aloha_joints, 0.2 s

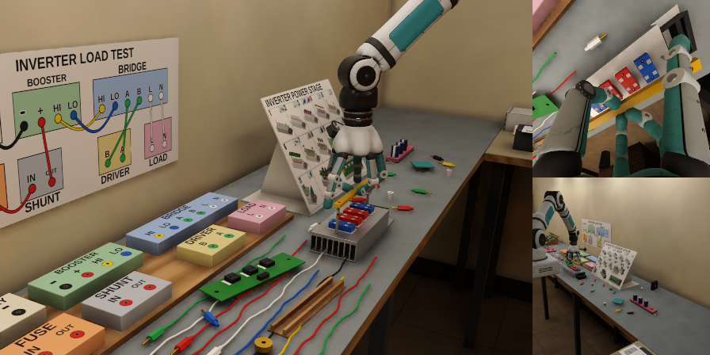R joints -44 48 86 4 48 -138, 476 423 108, -7 0 -100, -100 0 7, 12, tips 0 -15 132, 98 -32 141, 8 11 133, -8 11 133, -89 -29 145. Torso joints 745. Base. Camera 99 1610 523, 43 -85 -30, -89 -46 5
[-0.771, 0.845, 1.505, 0.067, 0.846, -2.416, 0.08, 0.000, -0.015, 0.132, 0.098, -0.032, 0.141, 0.008, 0.011, 0.133, -0.008, 0.011, 0.133, -0.089, -0.029, 0.145, 0.745, 0.000, 0.000, 0.000]

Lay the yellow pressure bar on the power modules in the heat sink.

[-0.771, 0.855, 1.503, 0.068, 0.838, -2.417, 0.00, 0.000, -0.006, 0.126, 0.100, -0.032, 0.140, 0.007, 0.003, 0.127, -0.009, 0.003, 0.128, -0.090, -0.029, 0.144, 0.745, 0.000, 0.000, 0.000]
